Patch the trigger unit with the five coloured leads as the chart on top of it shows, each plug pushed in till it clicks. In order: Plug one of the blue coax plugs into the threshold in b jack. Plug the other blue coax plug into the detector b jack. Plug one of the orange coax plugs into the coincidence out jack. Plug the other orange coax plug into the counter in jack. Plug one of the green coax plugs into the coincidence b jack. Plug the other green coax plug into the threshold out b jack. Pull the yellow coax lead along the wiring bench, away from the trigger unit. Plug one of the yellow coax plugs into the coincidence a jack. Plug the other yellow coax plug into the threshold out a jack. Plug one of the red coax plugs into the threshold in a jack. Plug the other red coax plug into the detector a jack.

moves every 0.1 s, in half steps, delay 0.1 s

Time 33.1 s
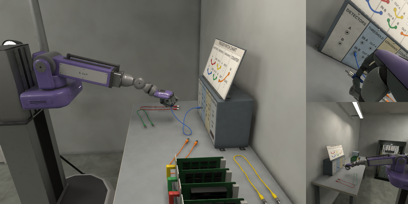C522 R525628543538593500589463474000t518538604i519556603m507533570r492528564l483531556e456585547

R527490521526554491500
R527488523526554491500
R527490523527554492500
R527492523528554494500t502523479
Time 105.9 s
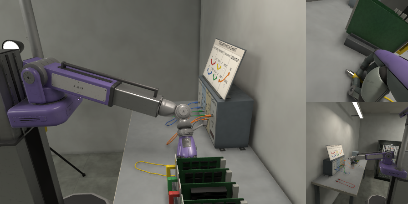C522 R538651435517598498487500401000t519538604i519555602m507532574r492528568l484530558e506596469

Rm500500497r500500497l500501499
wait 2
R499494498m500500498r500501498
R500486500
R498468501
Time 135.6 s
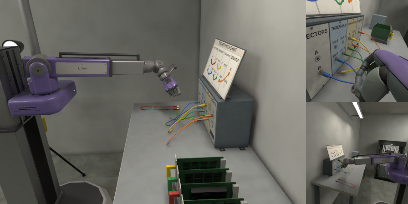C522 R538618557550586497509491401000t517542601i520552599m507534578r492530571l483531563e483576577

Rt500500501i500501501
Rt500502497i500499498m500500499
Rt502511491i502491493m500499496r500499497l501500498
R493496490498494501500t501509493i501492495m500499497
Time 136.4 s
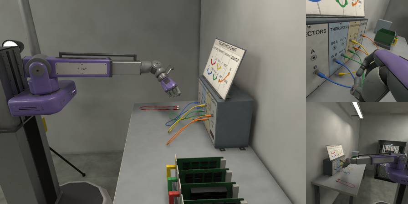C522 R535617552547588498523486404000t517537603i520559602m506536585r491531577l482532569e479576572

R460484432483452512500t500496501l500501501
R460484428483450512500
R459486426482448514500t500500499
R460486428485448515500
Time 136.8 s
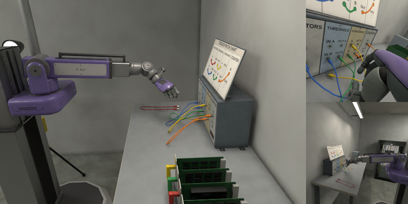C522 R527615538539592502556478420005t517531605i518566605m506536587r491531578l481532570e466573555

R462488432487448516500
R463490431490448517500
R463492429491448519500t500501500
R463496431493448518500
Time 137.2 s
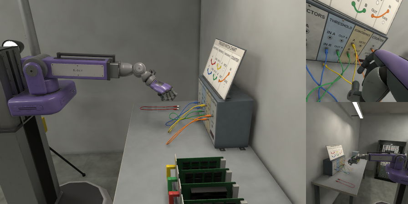C522 R519613524526596506583481448005t517531604i518566605m506536587r491531578l481532570e456569534

R463502431495446519500
R465514430500446520500
R468532431502446521500
R482558443505456517500
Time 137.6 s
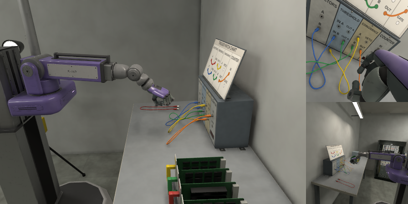C522 R511615510509599511598493483004t517532604i518566605m506536587r491531578l481532570e454566513

R501584458505470511500
R518596470502484506500
R524594481
R519574489
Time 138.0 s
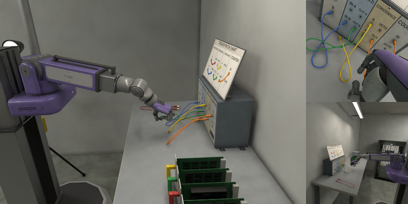C522 R512632502500599514600500502004t517532604i518566605m506536587r491531578l481532570e459577498

R510554498
R502530499
R500514500
hold
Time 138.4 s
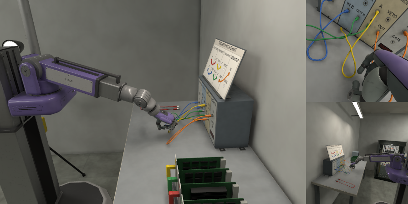C522 R514643501500599514600500502004t517532604i518566605m506536587r491531578l481532570e463587497

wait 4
R498498501
hold
hold
R501500502
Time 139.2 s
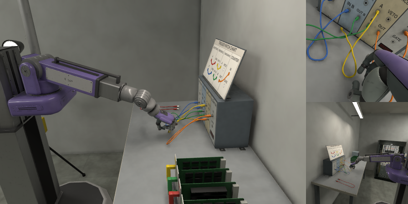C522 R514643501500599514600500502004t517532604i518566605m506536587r491531578l481532570e463587497

R506512513
R512524523
R512532523i500499500
R506534515i500498500
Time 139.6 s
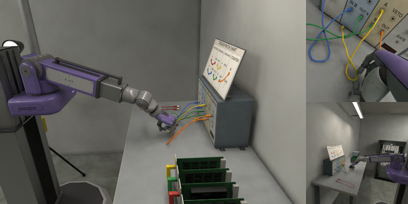C522 R516646504500599514600500502004t517532604i518566605m506536587r491531578l481532570e464590499

R502528506
R500520500i500498500
Ri500498500
R497502499i500498500
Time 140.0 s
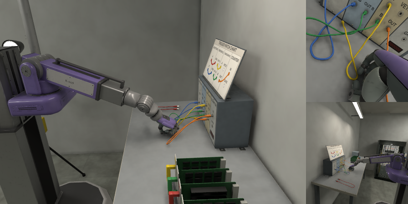C522 R517651506500599514600500502003t517532604i518564604m506536587r491531578l481532570e466595500

hold
Ri500498500
hold
Rt501503500i500500501
R497504499t501505500
Rt500504500
Rt500503500
hold
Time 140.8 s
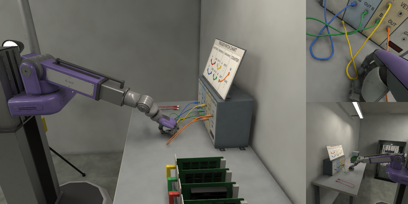C522 R516651506500599514600500502000t518535604i518564605m506536587r491531578l481532570e466595500

hold
R493504499498498501500t500502500
R482504495498494501500t500503500
R466502487501490502500i499500500
R447504477501484502500i499500500
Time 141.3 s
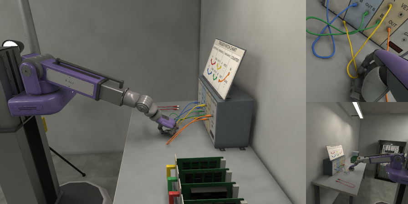C522 R515651505500599513600500504000t518538604i518567605m506536587r491531578l481532570e465595500

R434504463501478502500
R425502452500474500500
R424502441500472500500i500500501
R430502435499470503500t500500498i501496499m500500499r500500499l501500500
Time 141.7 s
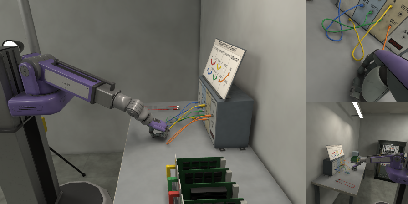C522 R502651497498599513598499520000t518539604i518567605m506536587r491531578l481532570e455594492

R443502424499470503500t501504496i502491497m500498496r500499496l501499497
R454502415501470502500t501508494i502487494m500498496l502499496
R469500409501472502500t501509495m500498496r500499496
R485498406499470503500t501507497i501493497m500498496r500499496l502500496
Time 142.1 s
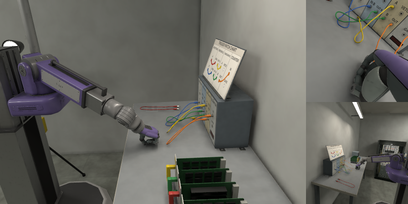C522 R491652481495599513592500540000t519544599i520557601m506535583r491530575l482531567e449595476

R495498413498472501500t499491505i499502503m500502504r500501503l499501505
R500498426500478500500t499494504i500498502
R499498444500484500500t499498503i500497501
R499500459500488500500
